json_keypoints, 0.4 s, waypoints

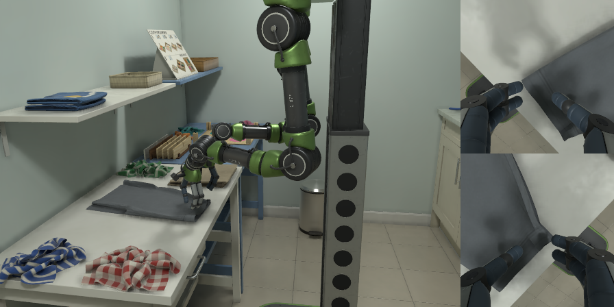R 414 -79 878, 9 0 -100, -75 -66 -7, 40, tips 0 -29 145, 12 28 147, -12 28 147. L 425 74 877, 9 0 -100, 73 -68 7, 40, tips 0 29 145, 12 -28 146, -12 -28 147. Base. Camera 18 1390 1451, 18 -94 -28, -98 -18 -3
{"right": {"points": [403.3, -79.3, 997.2, 436.4, -59.6, 879.7, 391.5, -99.3, 875.7], "thumb": [0.0, -29.1, 145.4], "index": [11.5, 28.0, 146.8], "middle": [-11.5, 28.0, 146.7]}, "left": {"points": [414.4, 74.2, 996.2, 447.0, 53.7, 878.7, 403.0, 94.2, 874.7], "thumb": [0.0, 29.1, 145.4], "index": [11.5, -28.0, 146.4], "middle": [-11.5, -27.9, 146.6]}, "base": [0.0, 0.0, 0.000]}

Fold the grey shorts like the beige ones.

{"right": {"points": [389.7, -87.0, 947.3, 422.0, -68.1, 829.7, 378.7, -106.3, 825.9], "thumb": [0.0, -28.1, 145.4], "index": [11.5, 27.0, 146.8], "middle": [-11.5, 27.0, 146.7]}, "left": {"points": [409.1, 83.9, 947.5, 440.3, 64.8, 829.8, 399.2, 102.6, 826.1], "thumb": [0.0, 28.2, 144.9], "index": [11.5, -26.8, 147.1], "middle": [-11.5, -27.3, 146.2]}, "base": [0.1, 0.1, 0.000]}
